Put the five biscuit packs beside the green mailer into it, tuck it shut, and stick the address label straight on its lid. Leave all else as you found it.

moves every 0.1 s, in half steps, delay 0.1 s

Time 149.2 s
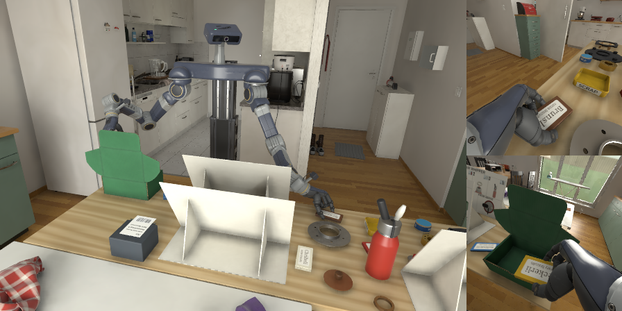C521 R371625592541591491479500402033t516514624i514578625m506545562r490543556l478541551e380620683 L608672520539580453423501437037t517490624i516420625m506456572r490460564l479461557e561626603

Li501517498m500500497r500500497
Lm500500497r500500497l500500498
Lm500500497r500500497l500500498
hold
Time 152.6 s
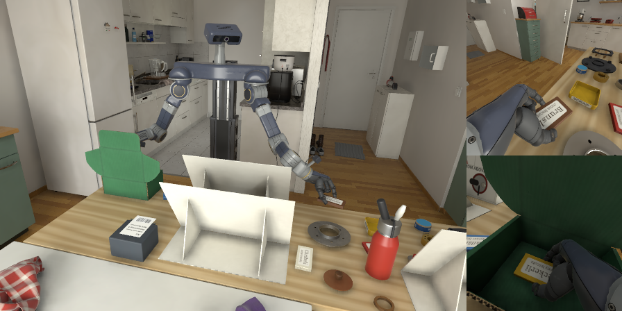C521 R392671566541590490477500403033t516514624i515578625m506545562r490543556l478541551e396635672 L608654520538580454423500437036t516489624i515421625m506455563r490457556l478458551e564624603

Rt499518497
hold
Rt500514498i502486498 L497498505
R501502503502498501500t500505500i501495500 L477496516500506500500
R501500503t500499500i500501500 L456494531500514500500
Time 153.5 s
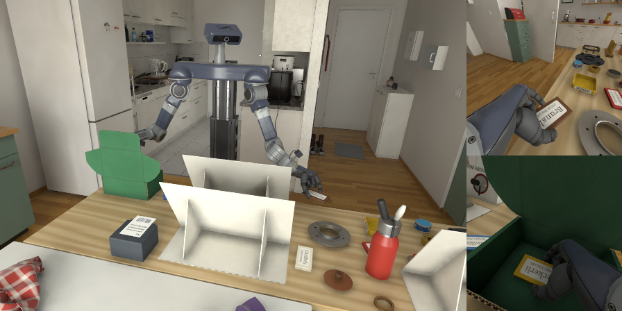C521 R392669567541591491478500403038t516510624i515581625m506545562r490543556l478541551e396634671 L591653530530580448413501451036t516489624i515421625m506455563r490457556l478458551e561633615

R501462503t499495500m500499506r500499504l500499503 L415494557501526498500e467532565
R499458502m500501507r500498507l501498506 L415494557501526498500
R501456503m500500506l500499503e479486499 L414494554503526499500
R501456503m500500505r500500503e478486500 L416494552504526498500
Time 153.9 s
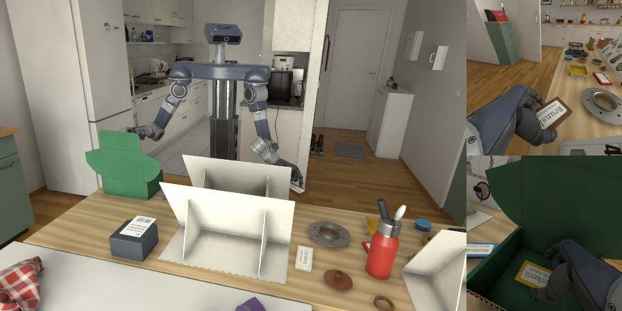C521 R392660567541591491477500403047t516505624i515588625m506544569r490541562l479540556e393633671 L571652542520581445405503470036t516489624i515421625m506455563r490457556l478458551e554641630

R502456504r500500502l500500502e481488497 L413494546502530497500
R502456504m500500502r500500502e482488495 L411494537501532498500
R501456506e483486496 L412494529503534499500
R500456507r500500501l501500501e483486496 L414492522503534499500
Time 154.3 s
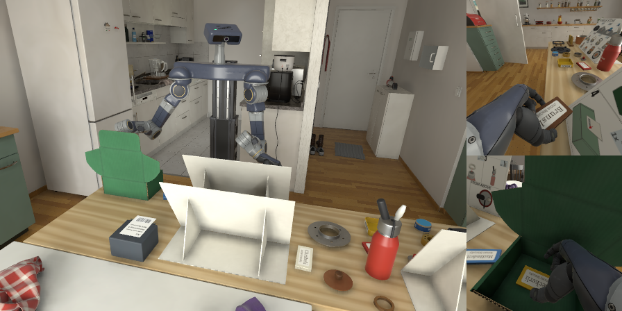C521 R392651567541591491477500403047t515504624i515588625m506544574r490540565l478540558e389630671 L551650551508582443400504493036t516489624i515421625m506455563r490457556l478458551e544644644

R499458509e484488499 L415492521503534499500
R498458513l500500501e484488502 L415494521503534499500
R495458518e487488506 L415494521501534498500
R495460523e487490508 L418492520501536498500
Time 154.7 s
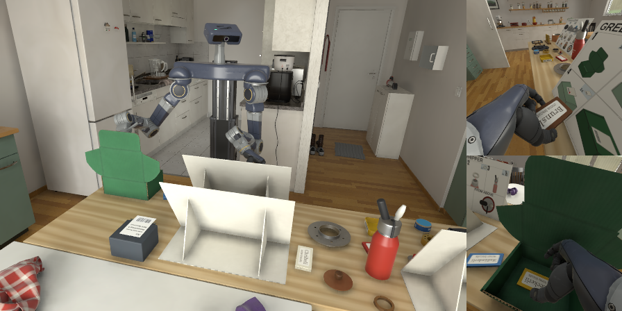C521 R391641569541591491478500403047t515504624i515588625m506544574r490540566l479540559e385627670 L531649555494583445402505519036t516489624i515421625m506455563r490457556l478458551e538644651

R494462527e488490511 L416492519503536499500
R490464529 L416492519503534499500
R489466531 L417492517503534499500
R490470534500500500500 L416492519503534499500
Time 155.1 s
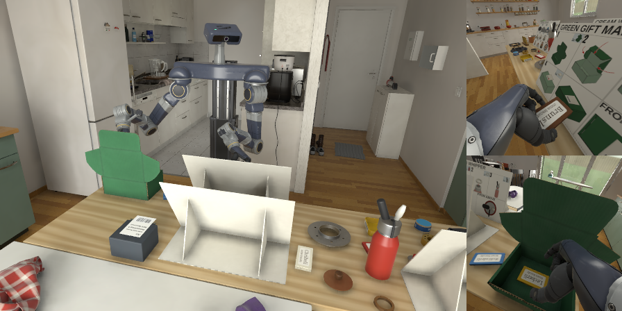C521 R389633575541591491477500403047t515504624i515588625m506544574r490540566l478540559e383625673 L511647559481584450411506544036t516489624i515421625m506455563r490457556l478458551e538644653

R490470534 L416492519503534499500
R488468533 L416492519503536499500
R486468532 L416492519503536499500
R481468528 L416492519503534499500e513488415
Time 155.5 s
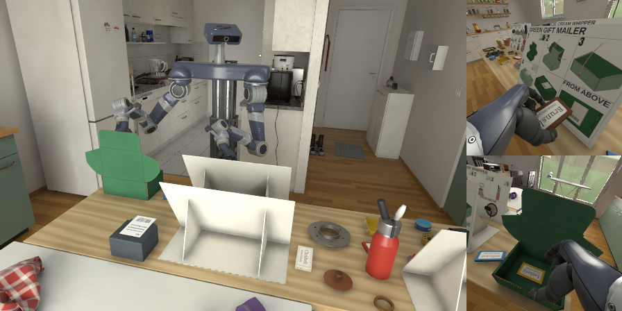C521 R386627582541591490477500403047t515504624i515588625m506544574r490540566l478540559e382623677 L491646563469585458426506567036t516489624i515421625m506455563r490457556l478458551e543644642

R477466523 L415492516503534499500e504484414
R473466516 L415492516503536499500
R470468506 L414490518503536499500
R467470500 L414490518503534499500
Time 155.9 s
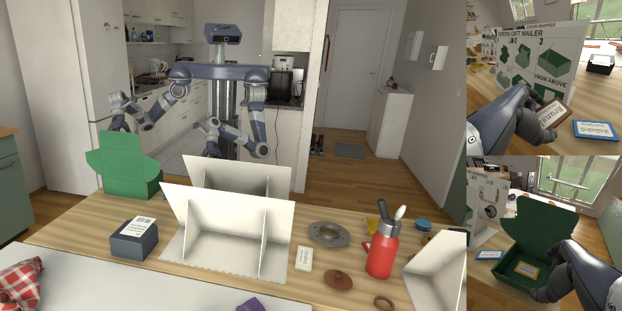C521 R380620586541591490477500403047t515504624i515588625m506544574r490540566l478540559e379620678 L471644567461587469446505584036t516489624i515421625m506455563r490457556l478458551e544641624

R467472493 L413490517503534499500
R465474487e474468488 L411490516503536499500e465472441
R464476486e474468488 L409492512503534499500e460468440
R465476487 L404492504503530499500e450464446
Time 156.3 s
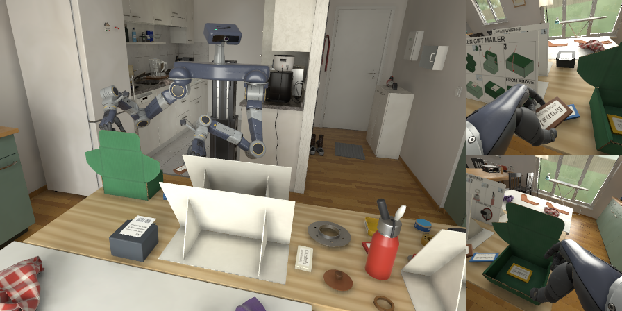C521 R371614584541591491477500403047t515504624i515588625m506544574r490540566l478540559e373613676 L451643570456588482470504595036t516489624i515421625m506455563r490457556l478458551e536636611

R465476487 L400492499503528499500e442462453
R465476487 L401492495502526501500e441460459
R465476487 L402492493502526501500e441460466
R468474486 L402492493500526500500e438458471
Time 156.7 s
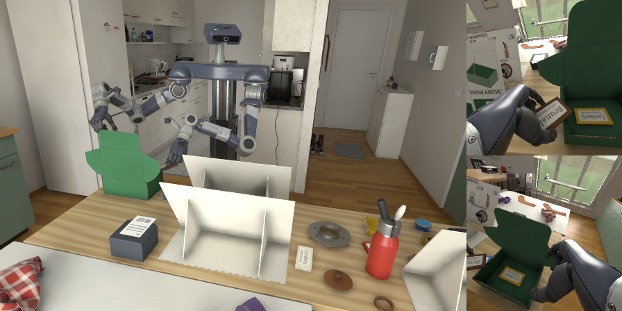C521 R363609581541591491477500403047t515504624i515588625m506544574r490540566l478540559e368607672 L428642570454589494491502600036t516489624i515421625m506455563r490457556l478458551e524627600

R468476486 L402492493500524500500e436454477
R472478489 L402492493502524501500e434452483
R477480492 L402492493502526501500
R481484492 L409492493502524501500t503482498
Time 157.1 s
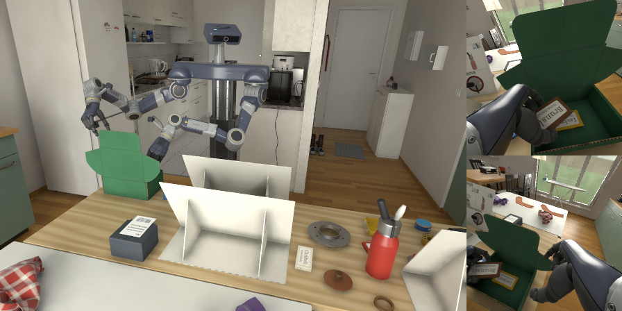C521 R356604577541591491477500403047t515504624i515588625m506544574r490540566l478540559e365601668 L405640569455589504510501599036t516489624i515421625m506455563r490457556l478458551e509617594

R486488496 L430494495500518500500
R494492498 L453496495500512500500
R500496500 L479498496
hold
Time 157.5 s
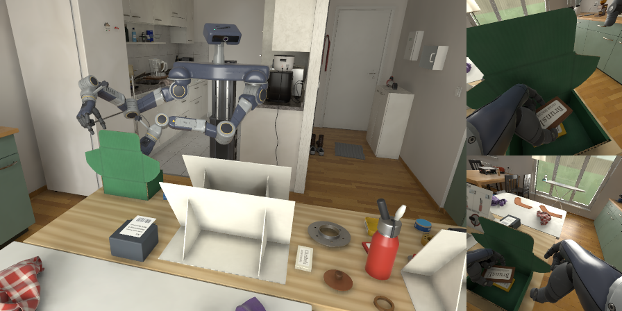C521 R353602576541591491477500403047t515504624i515588625m506544574r490540566l478540559e364598666 L390639568456589511523499597036t518489624i515421625m506455563r490457556l478458551e497608595

hold
L504498501499500502500
Lt500482498
hold
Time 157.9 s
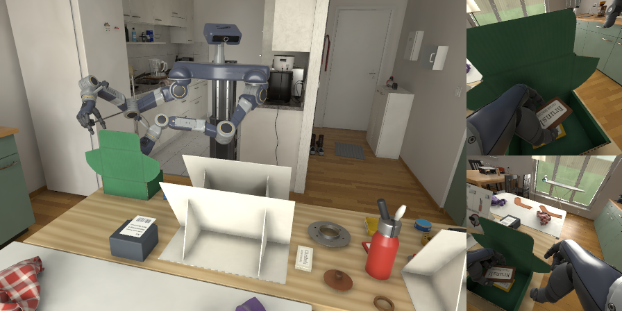C521 R353602576541591491477500403047t515504624i515588625m506544574r490540566l478540559e364598666 L390639568456589510523500597036t518489624i515421625m506455563r490457556l478458551e497608595

hold
L504498501
R506498502 L507498500
hold
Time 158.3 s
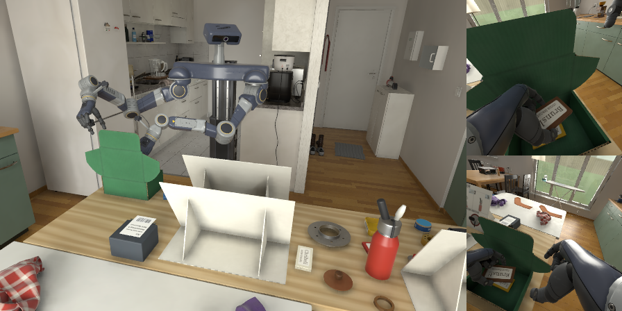C521 R353602576541591491477500403047t515504624i515588625m506544574r490540566l478540559e364598666 L390639568456589510523500597036t517489624i515421625m506455563r490457556l478458551e497608595

hold
hold
L502524511500502500500
L502552518500504500500
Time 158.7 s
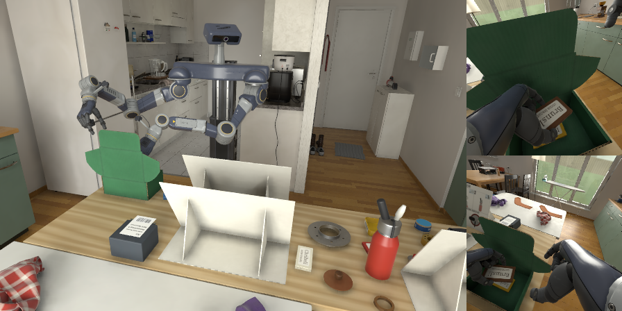C521 R353602576541591491477500403047t515504624i515588625m506544574r490540566l478540559e364598666 L390640568456589510523500597036t517489624i515421625m506455563r490457556l478458551e498609595

L502574511e506520513
L502584501e500516514
L501582498
L502568501
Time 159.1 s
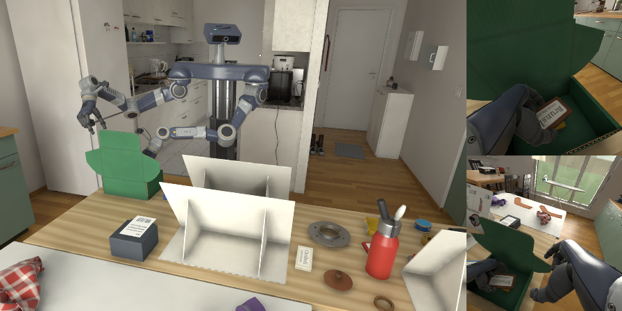C521 R353602576541591491477500403047t515504624i515588625m506544574r490540566l478540559e364598666 L390657569456589511524500597036t517489624i515421625m506455563r490457556l478458551e499613598

L503550502
L503532502
L503516502
hold
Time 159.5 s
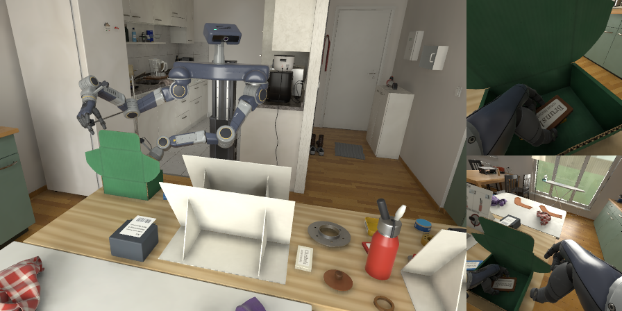C521 R353602576541591491477500403047t515504624i515588625m506544574r490540566l478540559e364598666 L390668569456589511525500597036t517489624i515421625m506455563r490457556l478458551e498616601

hold
R514494507498504499500t499496500i500504500 Lt499486499i501514498
R528488511496508499500t499488500i500513500 L502494501t500495500i500505500
R542484516493514500500t500486499i500513499 L502474501t500501500i500499500
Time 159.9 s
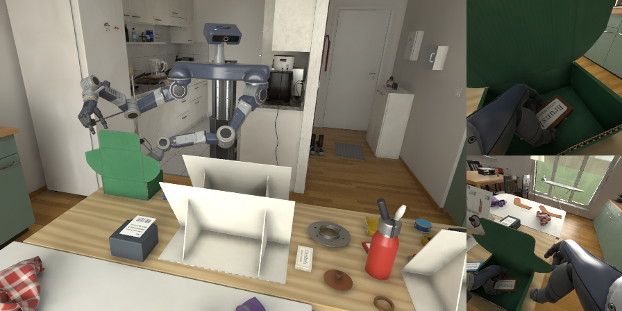C521 R355602577541590489475499403051t515502625i515591625m506544574r490540566l478540559e364599667 L390668569456589511524500597036t516489625i515421625m506455563r490457556l478458551e498616601

R553480518492518497500i500509499 L503448502t500502500i500498500
R559478519491518496500 L505426503t500503500i500497500
R562478522489518498500e516526530 L505414503t500505500i500494500m500500501r500500501l500500501e501476477
R562478522489520498500e516522527 L509410504t499511500i500487500m500501505r500500503l500500503
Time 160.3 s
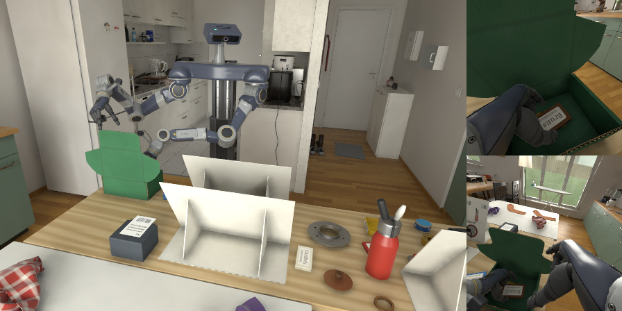C521 R366598580540589477463493408069t515490624i515603624m506544574r490540566l478540559e367605672 L391656570456589511524500597041t516492625i515418625m506455563r490457556l478458551e499615599

R562480522491520496500e516522520 L521412504t499509500m500500506r500501504l500501503
R562480519491518496500e515520514 L546422499501502503500m500500506r500502506l501502505
R561478516491518496500e512514508 L568436494502502504500m500500506r500502505l500501503
R559478508491520496500e506508502 L583450490502500504500m500501505r500499503l500500503
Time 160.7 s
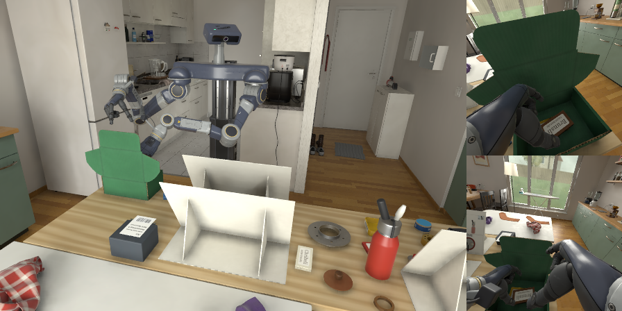C521 R379593584538586465449487415069t515490623i515604624m506544574r490540566l478540559e371610678 L397637570455588511525500597056t515502625i515406625m506456570r490459562l479460556e503612594

R553478499489520498500 L590458487502500504500r500500502l500500502
R545480489491518499500 L593462486502502504500r500500502
R539480480492518497500 L593462486501502506500
R534480470491520496500 L593462486r500501501l500500501e569518497
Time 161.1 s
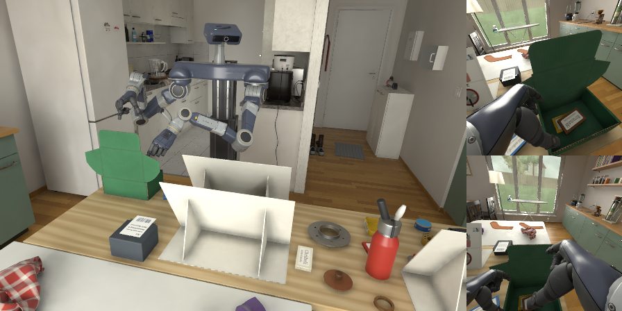C521 R390589582533582453436483425069t515490623i515604624m506544574r490540566l478540559e371611676 L417628567452587513525500597056t515502625i515406625m506456574r490459565l478460558e518617591

R531480463489520498500 L594462485502502504500e566512498
R530478462489520498500 L593462486502502504500e563514506
R530478462489520498500 L593462486502500504500l501501501e559512508
R531480460489520498500 L591462485502500504500
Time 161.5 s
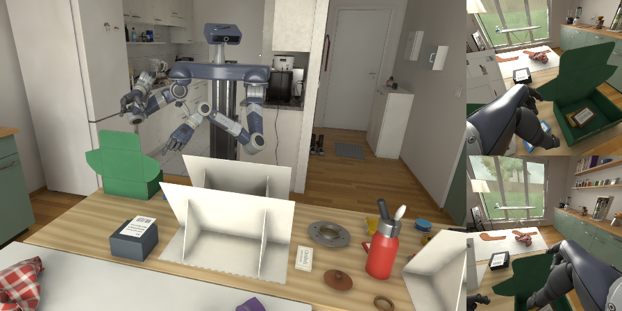C521 R396584573527577442425479437069t515490623i515604624m506544574r490540566l478540559e368607665 L437619564449585513526500597056t515502625i515406625m506456574r490460566l478460559e533621592

R530480462489520498500 L591462485502502504500
R527480465492518497500 L591462485502502504500
R524482470494516498500 L587464488502502504500
R519488479494512498500e502478461 L566470491502500504500e539498506
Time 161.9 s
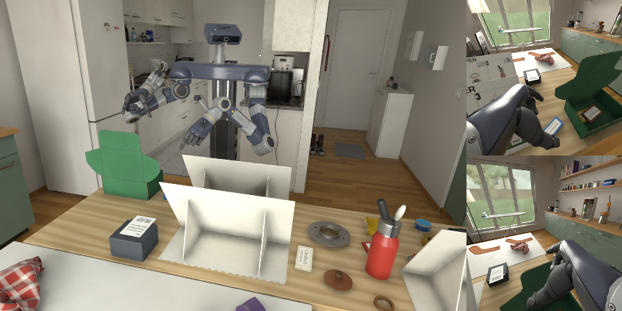C521 R402580565519572434416477450069t515490623i515604624m506544574r490540566l478540559e367601650 L457611561446583515526500596056t515502625i515406625m506456574r490460566l479461560e545623594

R512492489496506499500 L544480495501500503500
R505496496497502501500 L523490498
hold
hold
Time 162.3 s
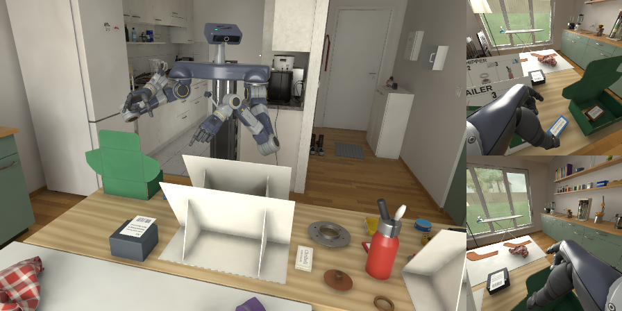C521 R404578562517570431414476455069t515490623i515604624m506544574r490540566l478540559e368598644 L465607560444582515527500596056t515502625i515406625m506456574r490460566l479461560e551623596

R501498503
hold
hold
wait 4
B500502500
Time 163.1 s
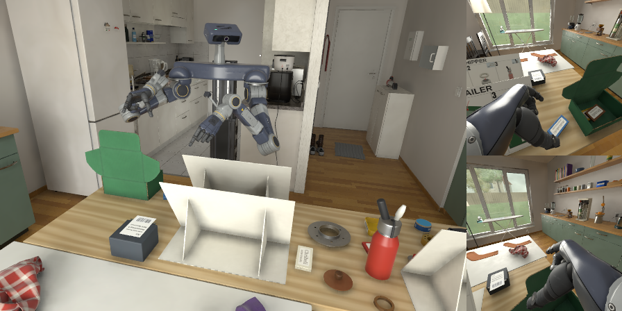C521 R403578562517570431414476455069t515490623i515604624m506544574r490540566l478540559e368598644 L465607559445582515527500596056t515502625i515406625m506456574r490460566l479461560e551623596

B501506501
B503512502
B505518503
B506524504
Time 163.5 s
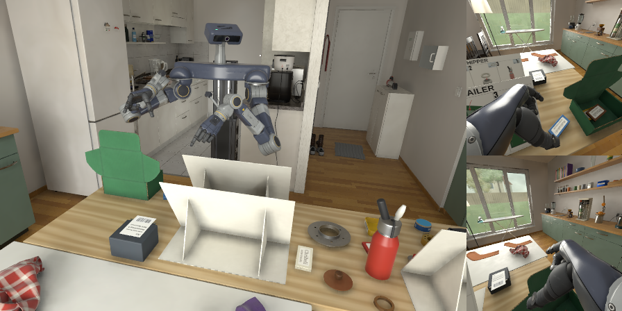C521 R405578561517570431414476454069t515490623i515604624m506544574r490540566l478540559e370598643 L467607559445582515526500596056t515502625i515406625m506456574r490460566l479461560e554623595

B507530506
B508535506
B509539507
B510544508
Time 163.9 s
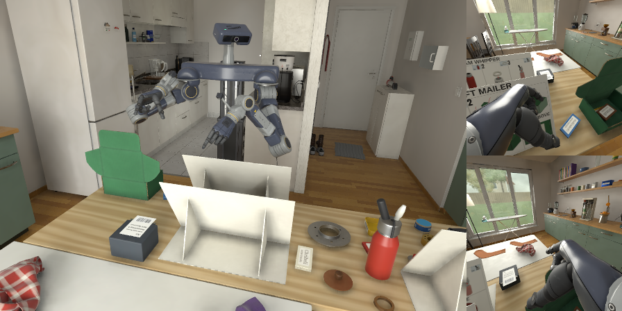C521 R420578554518570431415476453069t515490623i515604624m506544574r490540566l478540559e383598635 L481607552444582514525500597056t515502625i515406625m506456574r490460566l479461560e567623591

B511549509
B512553509
B512556510
B513559510
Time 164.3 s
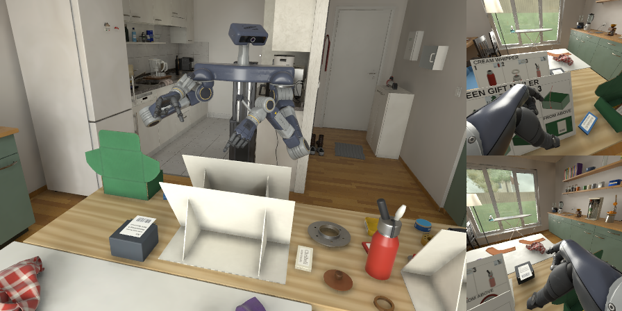C521 R443578543520570432416476451069t515490623i515604624m506544574r490540566l478540559e404598624 L504607543444582513522500598056t515502625i515406625m506456574r490460566l479461560e589623584

B514562511
B515565511
B515567512
B515569512
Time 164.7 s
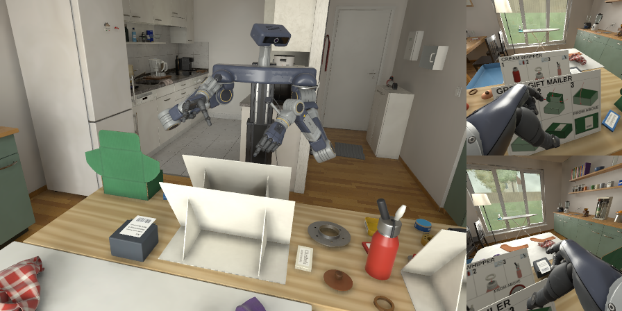C521 R473578530522570433418476448069t515490623i515604624m506544574r490540566l478540559e431598610 L534607533444582511519500598056t515502625i515406625m506456574r490460566l479461560e618623576

B516570512
B516570512
B516570513
B515570512
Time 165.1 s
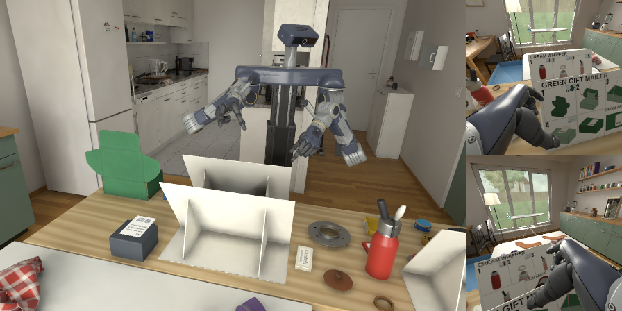C521 R508578517525570433420476445069t515490623i515604624m506544574r490540566l478540559e463598595 L569607521443582509515500599056t515502625i515406625m506456574r490460566l479461560e651623568

B515569512
B515567512
B515566512
B514564511
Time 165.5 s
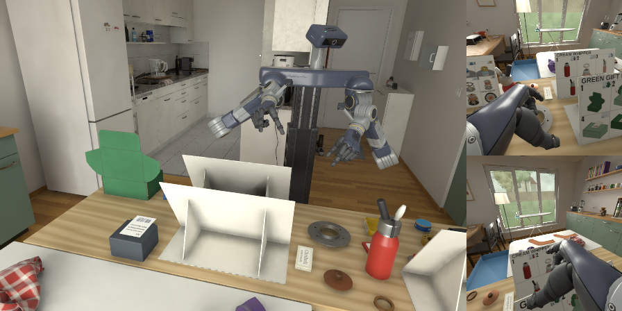C521 R543578505527570434422476442069t515490623i515604624m506544574r490540566l478540559e495598581 L604607512443582507511500599056t515502625i515406625m506456574r490460566l479461560e683623561

B514561510
B513557510
B512553510
B511550509
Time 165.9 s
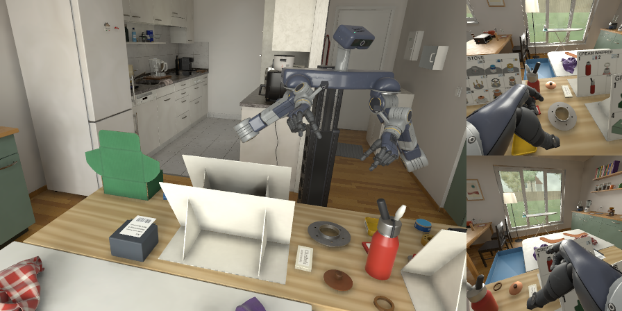C521 R575578495529571435424476439069t515490623i515604624m506544574r490540566l478540559e524598570 L635607504443582505508500600056t515502625i515406625m506456574r490460566l479461560e713623556

B511546508
B510541507
B508536506
B507531505
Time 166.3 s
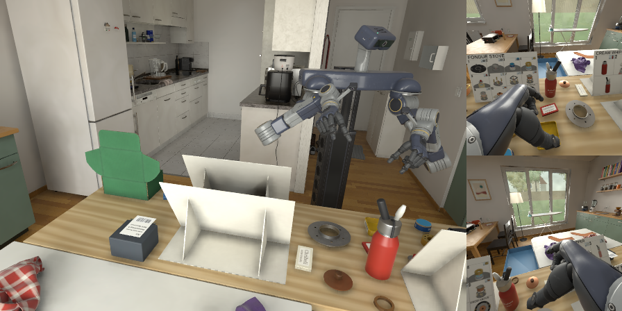C521 R599578489531571436426476437069t515490623i515604624m506544574r490540566l478540559e546598562 L659607499443582503506500600056t515502625i515406625m506456574r490460566l479461560e735623554

B506525505
B505520504
B503515502
B502509501
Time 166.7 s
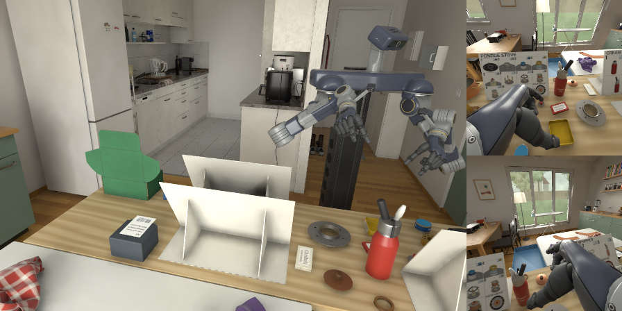C521 R613578486532571437427476436069t515490623i515604624m506544574r490540566l478540559e558598558 L673607497443582502504500600056t515502625i515406625m506456574r490460566l479461560e748623552

hold
hold
hold
hold
